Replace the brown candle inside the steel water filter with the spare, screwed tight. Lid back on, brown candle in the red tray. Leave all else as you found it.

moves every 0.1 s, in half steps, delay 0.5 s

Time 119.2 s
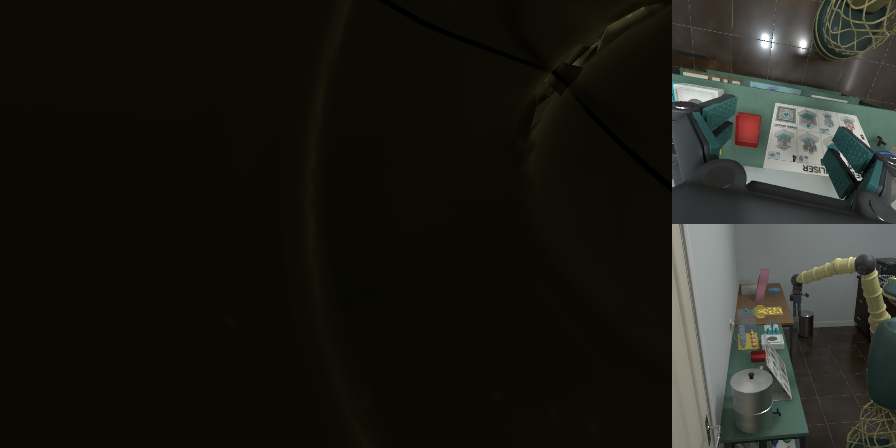C556 R521568263501600500413500549112e415470220

hold
R495500507
R488500516
R474504532500498500500
R461506552e488500498
R447506570500498500500e488500498
R438508581500496500500e491498495
R433510588e490500501
R433510588500496500500e498500500
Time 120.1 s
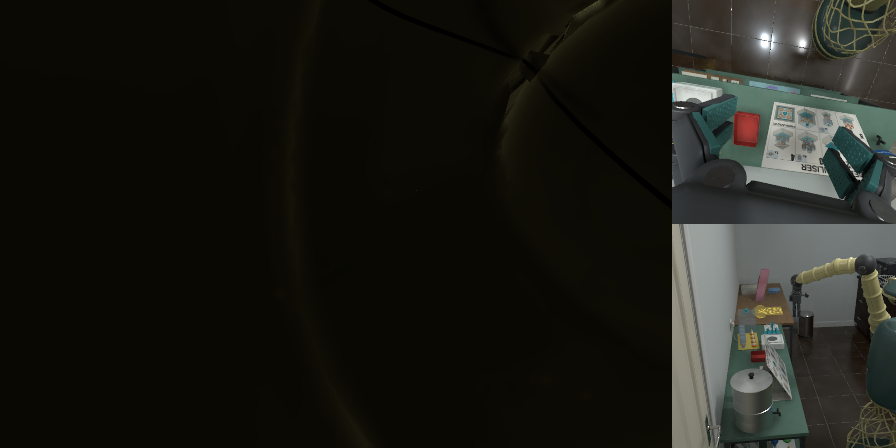C556 R519568266500600500413500549112e415471221

R433510590e508500499
R433510588502496502500e518498498
R435510587502496502500e524498501
R435512587e527502506
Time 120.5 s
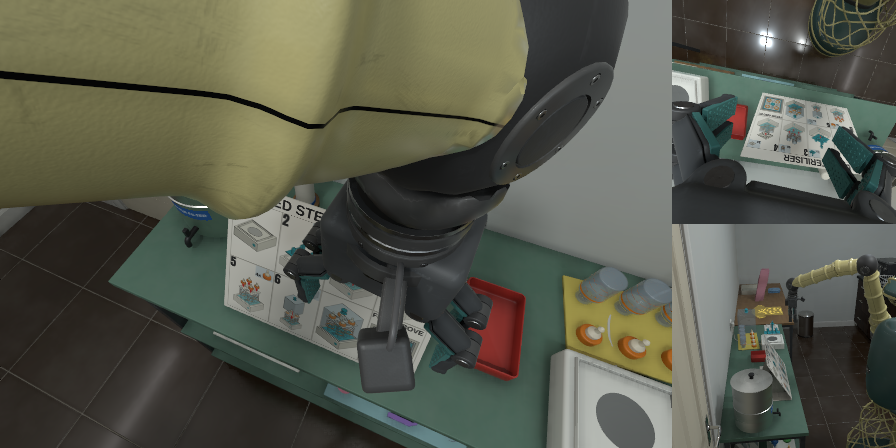C556 R507570281501600500411501546112e412471221

R433510590500496502500e530506512
R433510590e534508514
R435510587502496502500e525514523
R435510587502496502500e524518529
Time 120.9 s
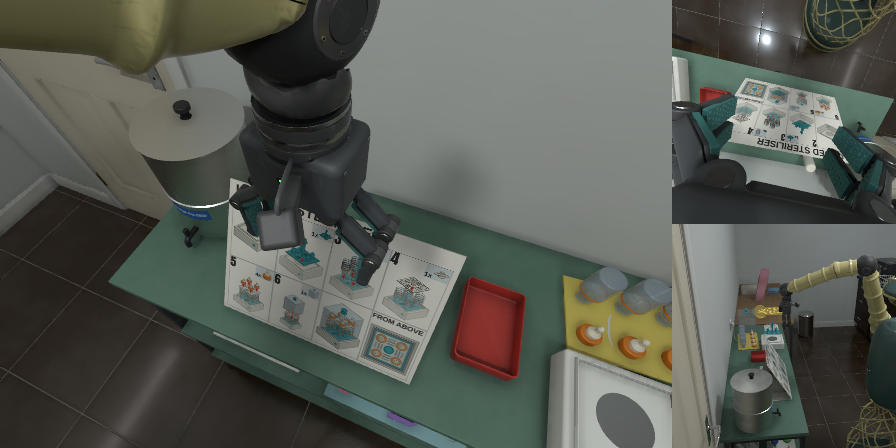C556 R492572301501600500410501544112e412471222

R433510590502496500500e527520533
R433512590502496500500e533522536
R435512587e524526543
R435510587502496502500e523532549
